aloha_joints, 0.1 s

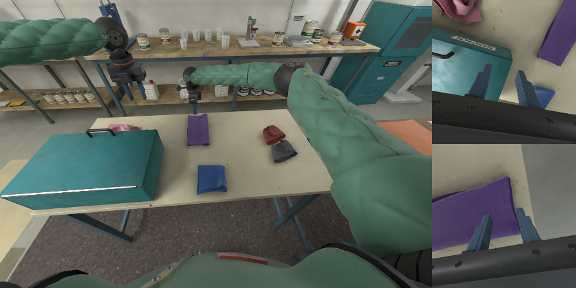R joints 88 11 -104 64 -83 78 -34, 928 56 64, -5 0 -100, 100 -7 -5, 40. L joints 110 54 -105 112 101 -87 60, 717 266 294, 0 1 -100, 6 -100 -1, 40. Torso joints 687. Base. Head -5 48. Camera 137 -4 626, 66 -6 -75, -9 -100 0
[1.915, 0.937, -1.832, 1.950, 1.758, -1.519, 1.041, 0.37, 1.540, 0.190, -1.817, 1.114, -1.446, 1.356, -0.593, 0.37, 0.687, 0.000, 0.000, 0.000, -0.086, 0.838]

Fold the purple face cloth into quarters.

[1.915, 0.937, -1.832, 1.950, 1.758, -1.519, 1.041, 0.37, 1.517, 0.175, -1.813, 1.072, -1.428, 1.373, -0.648, 0.37, 0.687, 0.000, 0.000, 0.000, -0.086, 0.838]
